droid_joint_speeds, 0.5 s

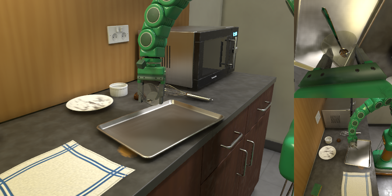R joints -15 11 -7 23 27 19 71, 591 267 74, -8 17 -98, 90 43 0, 67. Camera 68 906 374, 61 -72 -33, -77 -64 -2

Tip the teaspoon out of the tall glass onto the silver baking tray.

[-0.03, -0.04, -0.33, 0.04, -0.04, -0.06, 0.21, 0.40]
